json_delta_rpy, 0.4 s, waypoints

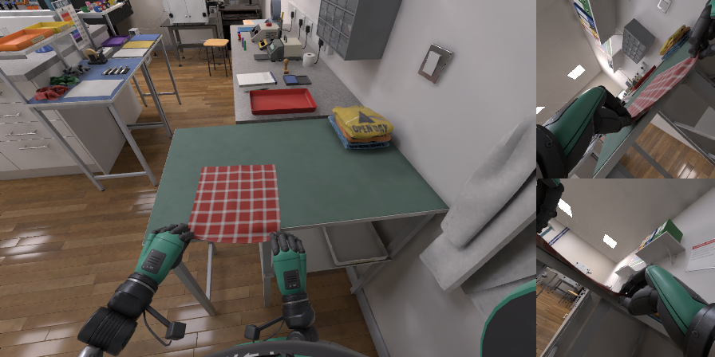R 362 -70 902, 94 3 -35, 35 2 94, 0, tips 16 43 124, 21 55 125, 4 50 125, -13 47 122, -27 50 109. L 382 147 925, 70 -18 -69, -58 41 -70, 0, tips 13 -44 125, 17 -53 126, 4 -50 125, -13 -47 122, -28 -49 109. Base. Head -8 45. Camera 92 -11 1422, 68 -10 -73, -14 -99 0

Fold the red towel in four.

{"right": {"position": {"x": 11.2, "y": -1.5, "z": 31.8}, "rotation": {"roll": -1.4, "pitch": 6.7, "yaw": 0.8}, "thumb": {"thumb_x": 2.4, "thumb_y": 25.2, "thumb_z": -12.5}, "index": {"index_x": -1.2, "index_y": -12.9, "index_z": -5.7}, "middle": {"middle_x": 0.5, "middle_y": -8.0, "middle_z": -4.4}, "ring": {"ring_x": 0.0, "ring_y": -0.1, "ring_z": 0.0}, "little": {"little_x": -0.4, "little_y": 0.1, "little_z": 0.0}}, "left": {"position": {"x": 11.6, "y": -0.4, "z": 21.0}, "rotation": {"roll": 2.4, "pitch": 3.5, "yaw": 0.1}, "thumb": {"thumb_x": 5.6, "thumb_y": -29.3, "thumb_z": -14.0}, "index": {"index_x": 2.9, "index_y": 18.7, "index_z": -7.9}, "middle": {"middle_x": 0.8, "middle_y": 8.1, "middle_z": -4.2}}, "base": {"forward": 0.1, "left": 0.0, "turn_left": 0.0}}
